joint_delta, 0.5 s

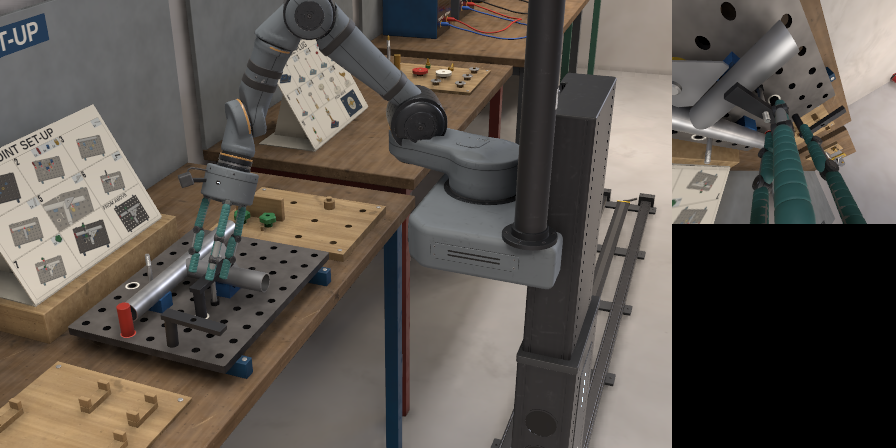R joints 15 -43 35 120 67 26 39, 525 242 123, 9 46 -88, -99 -3 -11, 54. Torso joints 860. Base. Camera -300 1414 917, 38 -81 -45, -91 -41 -4

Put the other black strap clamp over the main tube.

R168551437619655063624500
